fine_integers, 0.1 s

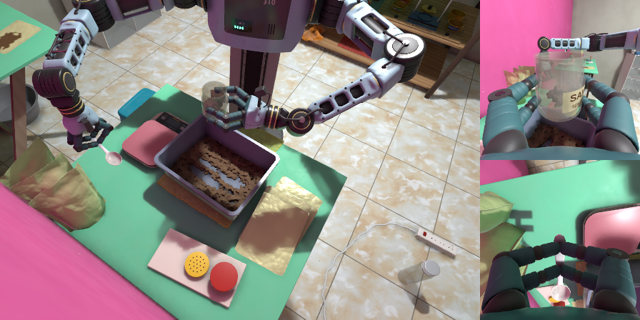R 529 -409 128, 6 11 -99, -85 53 1, 0, tips 19 -7 108, 19 7 108, -19 7 108, -19 -7 108. L 456 -60 289, -7 -100 0, -100 7 0, 56, tips 19 36 131, 19 -37 131, -19 -38 131, -19 37 131. Base. Camera 965 55 828, -55 -4 -84, -15 99 5
52930,-40947,12776,-14634,26563,1011,0,1857,-690,10770,1857,678,10769,-1857,699,10766,-1857,-670,10752,45590,-5961,28855,11541,-12406,11523,5636,1856,3564,13092,1857,-3692,13100,-1857,-3829,13079,-1857,3726,13108,0,0,0

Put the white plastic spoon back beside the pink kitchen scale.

52874,-41590,5483,-14645,26548,859,0,1858,-338,10523,1857,140,10353,-1857,110,10326,-1857,-112,10336,45614,-5964,28906,11532,-12406,11522,4161,1856,711,12371,1857,954,11246,-1857,932,11014,-1857,-892,11230,13,5,-1
